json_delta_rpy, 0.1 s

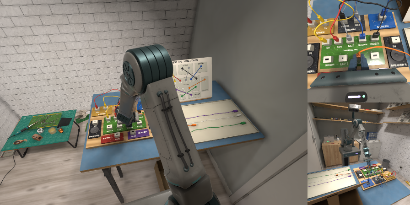R 585 111 884, 57 -5 -82, -9 -100 0, 11. Base. Head -16 43. Camera 3 127 1550, 70 -20 -68, -28 -96 0

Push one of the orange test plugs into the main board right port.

{"arm": {"position": {"x": 0.0, "y": 0.0, "z": -2.6}, "rotation": {"roll": 0.0, "pitch": 0.1, "yaw": 0.1}, "grip": 0.00}}
